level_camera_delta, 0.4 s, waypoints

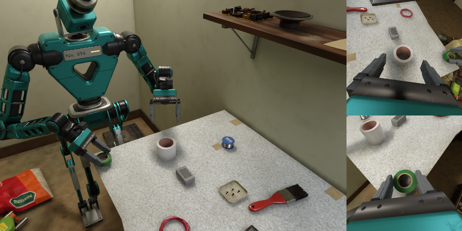R -266 657 702, 75 64 -16, -20 0 -98, 60. L -26 564 824, 4 66 -75, -100 0 -5, 94. Camera 694, 1 55 83, 100 -1 0

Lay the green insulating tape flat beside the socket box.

R518467486500500500493 L500500500
